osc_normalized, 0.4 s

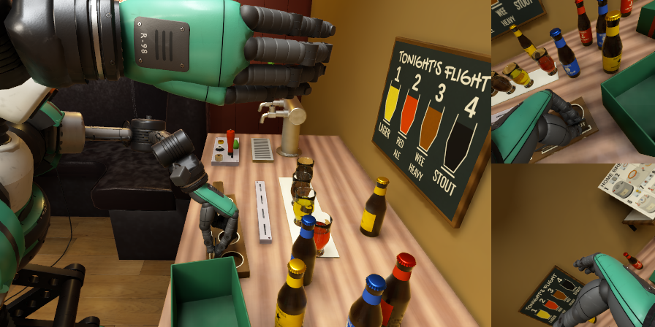R 497 -276 488, 79 61 -4, 61 -79 -6, 96, tips 15 -12 123, 21 106 124, 4 106 125, -13 107 122, -28 104 102. L 483 -95 58, -19 -21 -96, -97 18 16, 0, tips 16 -39 125, 24 -53 126, 7 -53 125, -10 -41 60, -22 -41 54. Base. Camera 375 -580 509, 29 84 -46, 95 -32 3

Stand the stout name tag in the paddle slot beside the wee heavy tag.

[0.000, 0.000, 0.000, 0.000, 0.000, 0.000, -1.00, 0.000, 0.000, 0.000, 0.000, 0.000, 0.000, 0.000, 0.000, 0.000, 0.000, 0.000, 0.000, 0.000, 0.000, 0.000, -0.013, -0.004, -0.033, -0.015, -0.129, 0.000, 1.00, 0.000, 0.000, 0.000, 0.000, 0.000, 0.000, 0.000, 0.000, 0.000, 0.000, 0.000, 0.000, 0.000, 0.000, 0.000, 0.000, 0.000, 0.000]
